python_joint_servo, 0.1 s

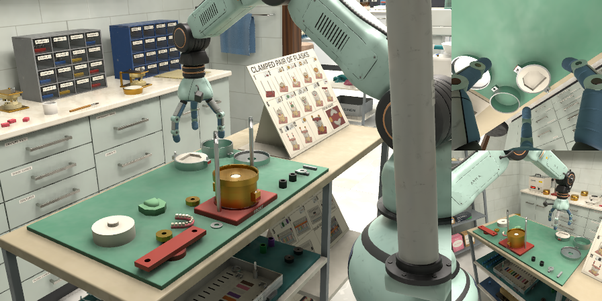R joints 11 40 71 2 62 -29, 588 -119 123, -1 0 -100, 96 29 -1, 117, tips 0 -67 147, 58 33 147, -58 33 147. Torso joints 290. Base. Camera -246 839 499, 58 -75 -32, -80 -60 -4
arm.servo_j([0.198, 0.701, 1.242, 0.028, 1.086, -0.499])
arm.gripper.move(0.117)
arm.move_thumb(0.000, -0.067, 0.147)
arm.move_index(0.058, 0.033, 0.147)
arm.move_middle(-0.058, 0.033, 0.147)
torso.move(0.290)
base.move(0.000, 0.000, 0.000)

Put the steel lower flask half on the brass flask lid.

arm.servo_j([0.214, 0.840, 1.072, 0.026, 1.109, -0.397])
arm.gripper.move(0.118)
